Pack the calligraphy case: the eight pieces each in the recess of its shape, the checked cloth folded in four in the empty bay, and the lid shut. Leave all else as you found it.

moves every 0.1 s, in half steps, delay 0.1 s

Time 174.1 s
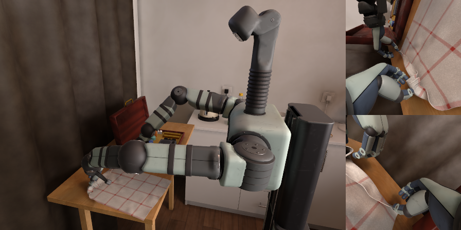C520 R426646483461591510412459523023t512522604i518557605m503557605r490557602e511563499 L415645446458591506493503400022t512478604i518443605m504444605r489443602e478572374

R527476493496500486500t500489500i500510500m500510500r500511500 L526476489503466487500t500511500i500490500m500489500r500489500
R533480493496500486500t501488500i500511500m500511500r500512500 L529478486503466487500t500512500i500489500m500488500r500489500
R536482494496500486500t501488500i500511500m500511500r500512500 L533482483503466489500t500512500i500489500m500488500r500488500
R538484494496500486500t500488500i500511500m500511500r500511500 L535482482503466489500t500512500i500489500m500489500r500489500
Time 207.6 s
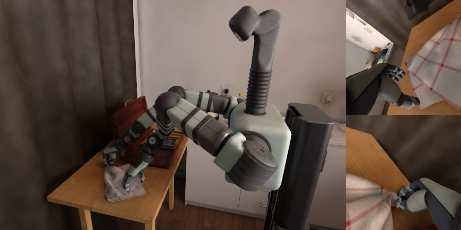C520 R423651485488599503403488523000t513535603i518547605m503546604r490542602e507559479 L461644438498600499581502559062t512498605i518424605m504423605r489423602e499550414

L504532499502500499500e488532501
L504528499e484534496
L501524498500500500500e489530497
L501514498e494520500
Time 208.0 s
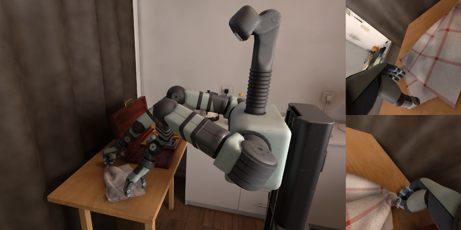C520 R423651485488599503403488523000t513535603i518547605m503546604r490542602e507559479 L461651439499600499581501559062t512498605i518424605m504423605r489423602e497557415

hold
Lt500499500
hold
hold
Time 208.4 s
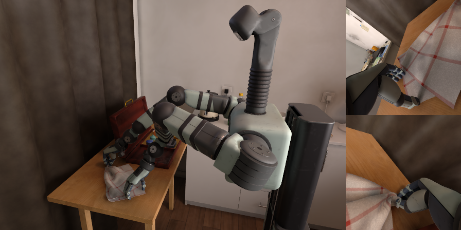C520 R423651485488599503403488523000t513535603i518547605m503546604r490542602e507559479 L461653439498600499581502559062t513498604i518424605m504424605r489423602e496559415

Lt500499500
L501504498
hold
Lt500498500
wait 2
Lt500496500i500503500m500502500r500503500
Lt500494500i500502500r500506500
L503506497501502498500t500490500i500505500m500503500r500506500
Lt501486500i500507500m500505500r500505500
L504504499t501487500r500504500
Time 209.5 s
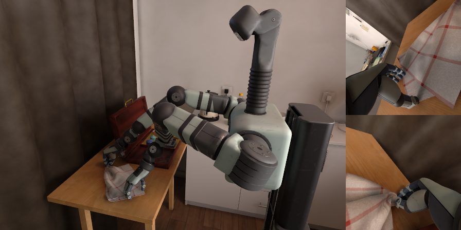C520 R423651485488599503403488523000t513535603i518547605m503546604r490542602e507559479 L461653438499600499581502559057t512495604i518425605m504425605r489428602e496559414

Lt501489499i500508500m500506500r500504500
Lt500491499i500508500m500506500r500505500
Lt500492499i500508500m500506500r500506500
Lt500493499i500508499m500506499r500506500
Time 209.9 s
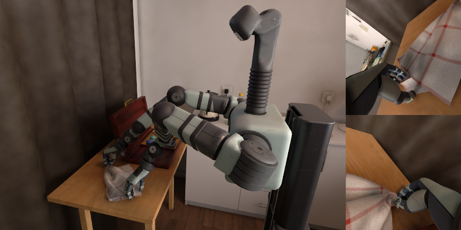C520 R423651484488599503403488523000t513535603i518547605m503546604r490542602e507559479 L461653438499600499581501559039t513482604i518431605m504431605r489433602e496558414

L504506501t500494499i500508499m500505499r500505500
Lt500495499i500508499m500505500r500505500
Lm500504500r500504500
Lt500496500i500506500m500504501r500504500
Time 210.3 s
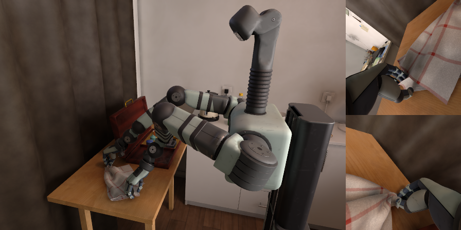C520 R423651484488599503403488523000t513535603i518547605m503546604r490542602e507559479 L461653438499600499581502559025t513475603i518438604m504437604r489439602e496559414

Li500505500m500503500r500503500
Lt500496500i500505500m500503500r500503500
Lt500496500i500505500m500504500r500504500
L504506499t500496499
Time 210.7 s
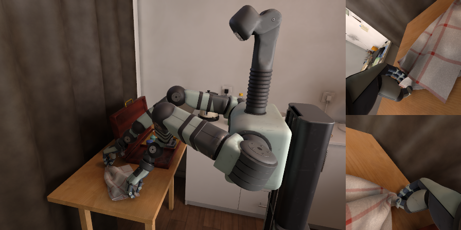C520 R423651484488599503403488523000t513535603i518547605m503546604r490542602e507559479 L461653438499600499581502559017t513472603i518443604m504442604r489443602e496559414

Lt500496499i500504500m500503500r500503500
Li500504499m500503500r500503500
L506506500t500497500r500503500
Lt500498500i500503500m500502500
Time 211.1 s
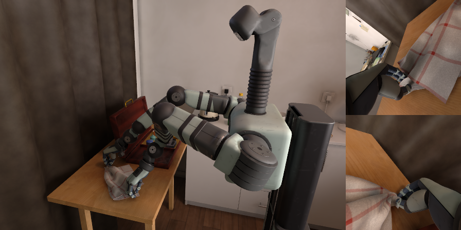C520 R423651484488599503403488523000t513535603i518547605m503546604r490542602e507559479 L461653438499600499581502559008t514467602i518448604m504446604r489448602e496559414

Lt500498500i500503500m500502500r500502500
Lt500498499r500502500
Lt500498499i500503500m500502500r500502500
Lt500498499m500502500r500502500
hold
Lt500498500i500502500
Lr500501500
Lt500497499m500501500
L502500499500500500500i500503499r500501500
L504500499t500497499m500502500r500501500
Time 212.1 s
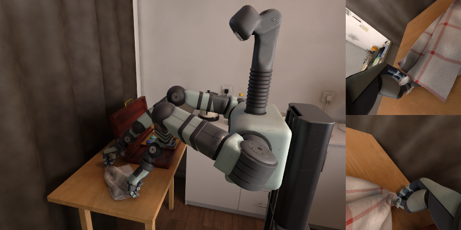C520 R423651484488599503403488523000t513535603i518547605m503546604r490542602e507559479 L461653438499600499581502559001t514465602i518451604m504450604r489452602e496559414

hold
L504498501
Lr500501500
Lt500496499
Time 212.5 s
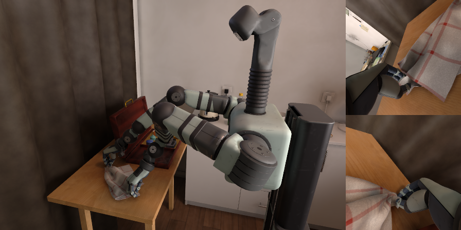C520 R423651485488599503403488523000t513535603i518547605m503546604r490542602e507559479 L461653439499600499581502559001t514465602i518452604m504451604r489453602e496559414

hold
hold
L502496491499508498500m500501500
L500490485501516498500
L500488477502522499500i499504499
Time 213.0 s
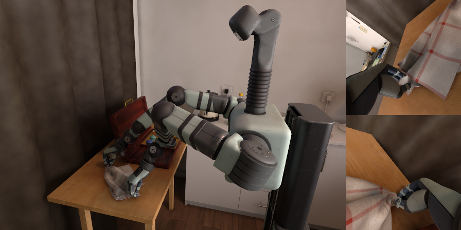C520 R423651485488599503403488523000t513535603i518547605m503546604r490542602e507559479 L461653438499600499583501555000t514464602i518451604m504451604r489454602e496558414

L501486473500530500500r500501500
L500488471500532500500
L500492471502532499500t500496499i500504499m500502500
L498496469502534499500
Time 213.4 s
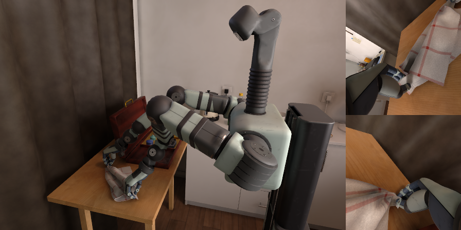C520 R423651484488599503403488523000t513535603i518547605m503546604r490542602e507559479 L461650432499600499593501536000t513464602i517452604m504452604r489455602e493551407

L497498468500534500500
L500498469502532499500t500495498i500505499r500501500
L500500469501532498500
L500500469500532500500m500502499
